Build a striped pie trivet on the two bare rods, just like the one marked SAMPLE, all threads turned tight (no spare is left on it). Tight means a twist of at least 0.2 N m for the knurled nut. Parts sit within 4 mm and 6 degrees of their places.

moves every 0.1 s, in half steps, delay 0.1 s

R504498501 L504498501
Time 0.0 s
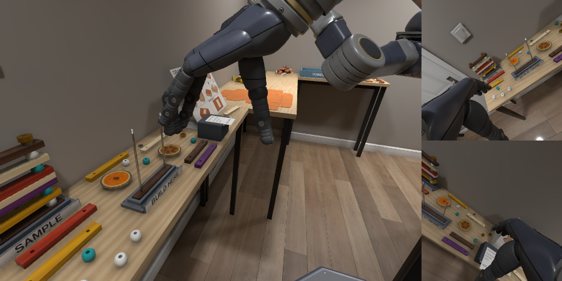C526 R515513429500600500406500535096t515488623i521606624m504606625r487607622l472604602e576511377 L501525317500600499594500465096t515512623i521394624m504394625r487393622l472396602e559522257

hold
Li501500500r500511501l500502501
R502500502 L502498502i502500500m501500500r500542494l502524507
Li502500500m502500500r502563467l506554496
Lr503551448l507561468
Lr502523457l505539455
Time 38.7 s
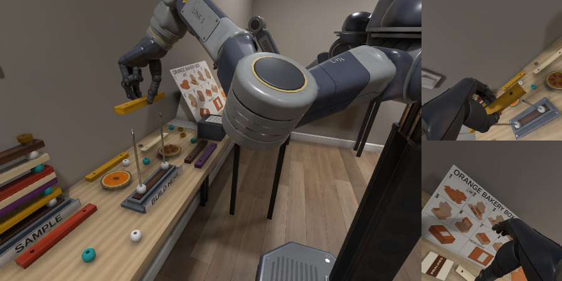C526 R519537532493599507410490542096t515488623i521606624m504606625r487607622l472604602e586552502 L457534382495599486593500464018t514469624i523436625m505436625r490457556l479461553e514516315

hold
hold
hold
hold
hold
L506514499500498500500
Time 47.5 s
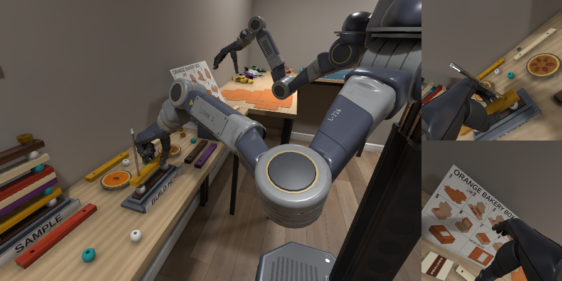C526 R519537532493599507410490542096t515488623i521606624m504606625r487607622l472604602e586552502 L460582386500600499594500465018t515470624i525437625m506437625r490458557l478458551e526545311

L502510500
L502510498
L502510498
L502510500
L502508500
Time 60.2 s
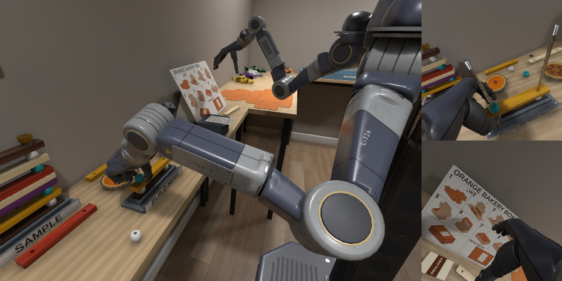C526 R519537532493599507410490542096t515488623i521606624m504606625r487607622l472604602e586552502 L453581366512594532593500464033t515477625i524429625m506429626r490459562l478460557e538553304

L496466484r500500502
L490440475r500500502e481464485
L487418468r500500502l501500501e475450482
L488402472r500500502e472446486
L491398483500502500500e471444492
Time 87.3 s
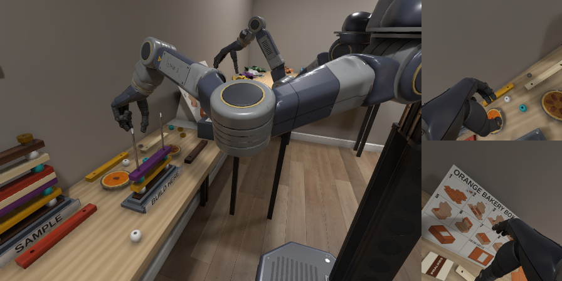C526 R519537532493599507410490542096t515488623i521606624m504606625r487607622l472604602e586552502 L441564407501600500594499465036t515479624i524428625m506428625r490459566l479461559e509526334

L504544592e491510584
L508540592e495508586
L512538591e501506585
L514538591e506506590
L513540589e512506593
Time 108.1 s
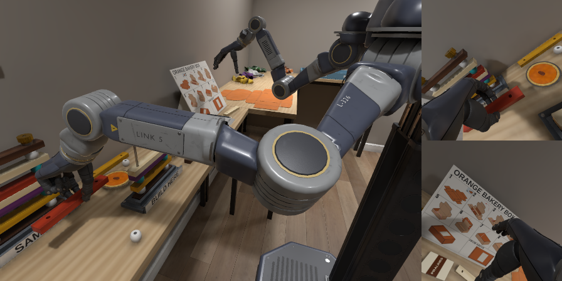C526 R519537532493599507410490542096t515488623i521606624m504606625r487607622l472604602e586552502 L428574349499600500595500467018t515468624i524436625m507436625r490460559l479460553e523533307

L536418563500502498500
L534418566500502498500
L538420567r500499499l500499499
L544422564500502500500e482462513
L550426561500504500500e485462510
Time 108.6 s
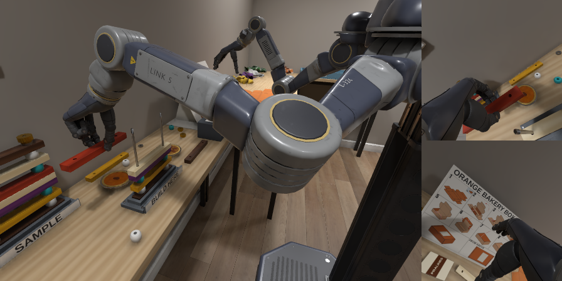C526 R519537532493599507410490542096t515488623i521606624m504606625r487607622l472604602e586552502 L438552367500600500594500466018t515468624i523436625m507436625r490459557l478459551e519523309

L560430560r499499499e487464510
L565438555e489468510
L568448548e493470505
L558460538
L542474524
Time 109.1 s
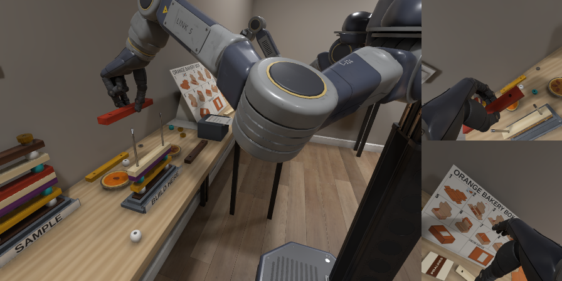C526 R519537532493599507410490542096t515488623i521606624m504606625r487607622l472604602e586552502 L454536381500600500594500465018t515468624i523436625m507436625r489458556l478458551e517515310

L522486513
hold
L504498499
hold
L502498498500502500500
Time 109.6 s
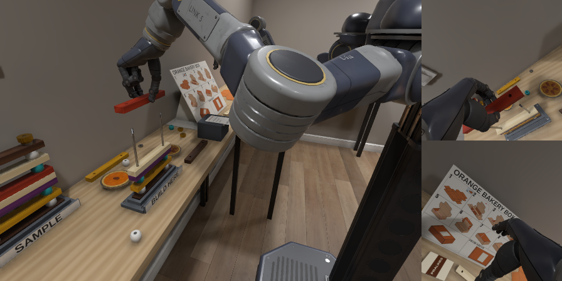C526 R519537532493599507410490542096t515488623i521606624m504606625r487607622l472604602e586552502 L458533384500600500593500465018t515468624i523436625m507436625r489458556l478458551e516514311

hold
hold
Lt503467485r500499500l502502503
hold
Ll502502502
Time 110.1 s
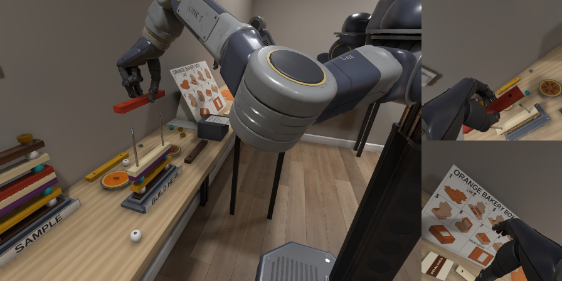C526 R519537532493599507410490542096t515488623i521606624m504606625r487607622l472604602e586552502 L458533384500600500593500464018t515468624i523436625m507436625r490457556l479460553e516514310

Ll501502502
hold
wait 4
L506510499
L510522499
L510530497
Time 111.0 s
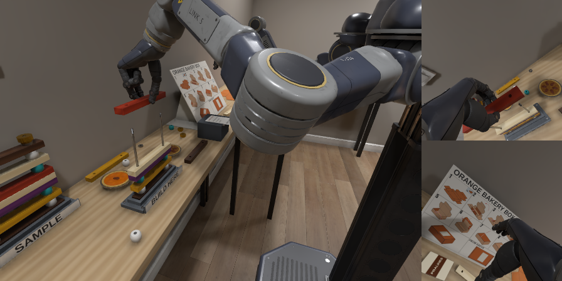C526 R519537532493599507410490542096t515488623i521606624m504606625r487607622l472604602e586552502 L459535384500600500593500464018t515468624i523436625m507436625r490457556l479462554e517515310

L510534497
L506530497
L504522497
L504516499
L502514500
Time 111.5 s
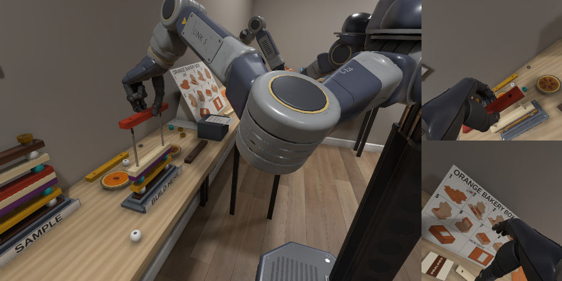C526 R519537532493599507410490542096t515488623i521606624m504606625r487607622l472604602e586552502 L460543383500600500593500464018t515468624i523436625m507436625r490457556l479462554e518520309

L502512500
L502510498e500500502
L502506500e502498498
hold
hold
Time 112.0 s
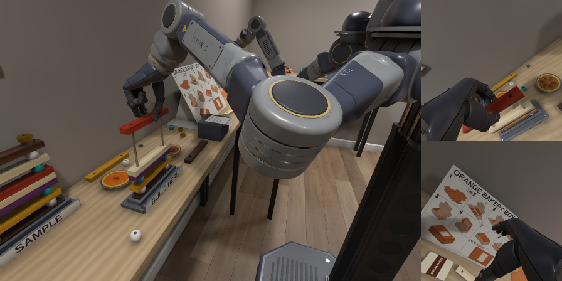C526 R519537532493599507410490542096t515488623i521606624m504606625r487607622l472604602e586552502 L459546383500600500593500464018t515468624i523436625m507436625r490457556l479462554e519521308

hold
L502514500
L504532497
L504546497
L502554500
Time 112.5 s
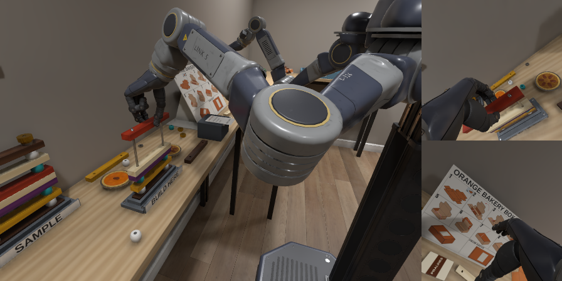C526 R519537532493599507410490542096t515488623i521606624m504606625r487607622l472604602e586552502 L460552383500600500593500464018t515468624i523436625m507436625r490457556l479462554e520525308

L502558500
L502558498e510528499
L502554498e510522499
L502546500
L504532499
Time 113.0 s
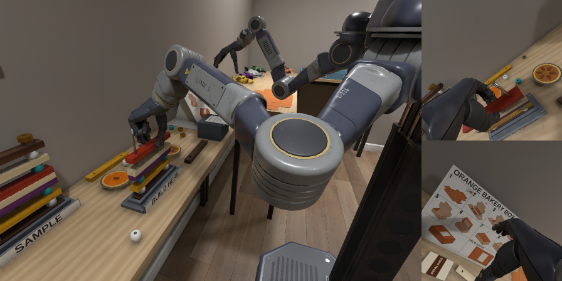C526 R519537532493599507410490542096t515488623i521606624m504606625r487607622l472604602e586552502 L459567383500600500593500464018t515468624i523436625m507436625r490457556l479462554e523533307

L502518500
L502506498
hold
hold
L502500500
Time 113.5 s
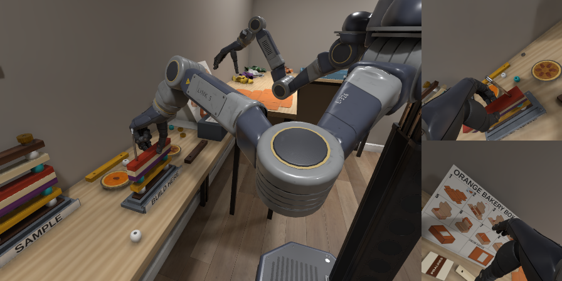C526 R519537532493599507410490542096t515488623i521606624m504606625r487607622l472604602e586552502 L459569383500600500593500464018t515468624i523436625m507436625r490457556l479462554e524534307

R501500496 Lt502474490i498514496m499514495l500501500
R496510486500494500500 Lt501491498i499505499m500505499l500500501
R488526474500488500500 Lt500501500i500499500m500499500l500499500
R479546455500480498500 Lt500502500i500498500m500498500l500499500
R470560438498472498500 Lt500502500i500497500m500497500
R467566430498468498500 Lt500503500i500496500m500496500
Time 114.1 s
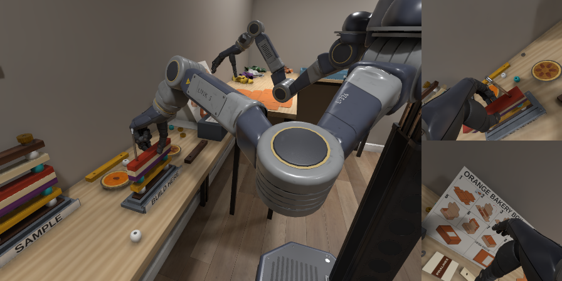C526 R515545525493600506405491531096t515488623i521606624m504606625r487607622l472604602e587558497 L459569383500600500593500464023t515471624i523433626m507433626r490457556l478462554e524534307

R467568428498468498500 Lt500509500i500493500m500493500r500502503l501500502
R470564434500470498500 Lt500507500i500496500m500496500r500501503
R475558441500472498500 L502494500r500502506
R482542458498480498500 L504478501r500501503l501500502
R490524473498488500500 L505458505
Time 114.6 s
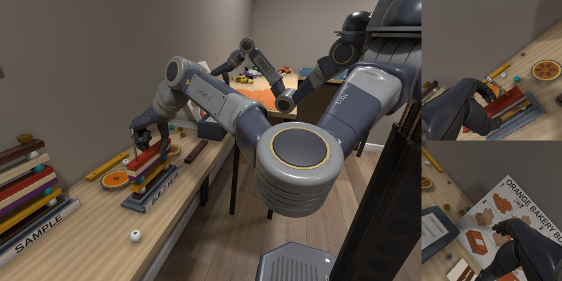C526 R506562507494600503400494503096t515488623i521606624m504606625r487607622l472604602e588565489 L459569383500600500593500464036t515479624i523428626m507428626r490459561l479462556e523534307

R496510488 L505428503r500500502l500500502
L502404498e479448505
L493402481r500500502e485442496
L484414458r500500502l500499501e496450488
L473442431500490500500r500500502e509472480
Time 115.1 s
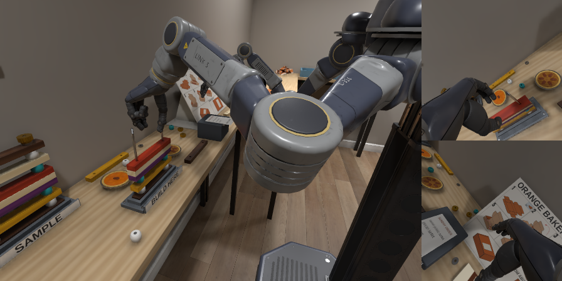C526 R505564505494600502400494500096t515488623i521606624m504606625r487607622l472604602e588566488 L458548381500600499593500464036t515479624i523428626m507428626r490459564l478462559e520522306

L464472412500480500500e516486475
L459502405500472500500r500501501e520500475
L459524405500466500500r500501501e519508479
L458542409500462500500e518516483
L457550416500462500500
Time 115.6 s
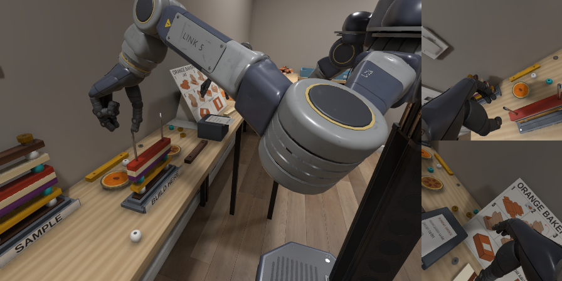C526 R505564505494600502400494500096t515488623i521606624m504606625r487607622l472604602e588566488 L448546357501600500599499486036t515479624i523428626m507428626r490460566l478461559e526522300

L452554422500462500500
L450554427498462502500
L451550431498464502500e494512511
L456544438500468502500e490506514
L469530454500478500500
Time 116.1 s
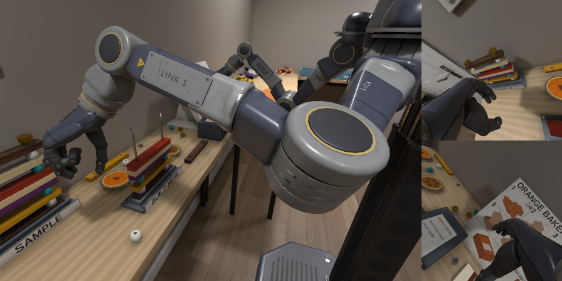C526 R505564505494600502400494500096t515488623i521606624m504606625r487607622l472604602e588566488 L434560337501600500598499521036t515479624i523428626m507428626r490460566l478461559e525526301

L482518472498486500500
L492506489
hold
L502496502500500502500
hold
